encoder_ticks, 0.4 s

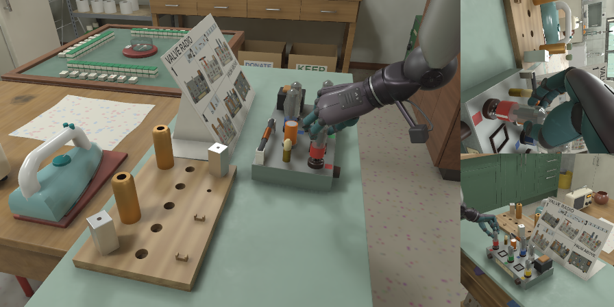R joints 8 41 -17 134 -17 -47 -35, 450 -164 141, 25 -55 -80, 91 41 1, 21, tips 16 29 124, 24 64 126, 6 65 125, -10 43 56, -22 42 51. Torso joints 754. Base. Camera 476 513 525, 21 -80 -56, -97 -24 -1
2139,2511,1851,3576,1856,1511,1652,21,16,29,124,24,64,126,6,65,125,-10,43,56,-22,42,51,754,0,0,2048

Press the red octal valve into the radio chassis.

2140,2530,1853,3572,1860,1499,1650,6,19,58,112,22,49,120,5,51,120,-10,44,55,-21,42,51,754,0,0,2048
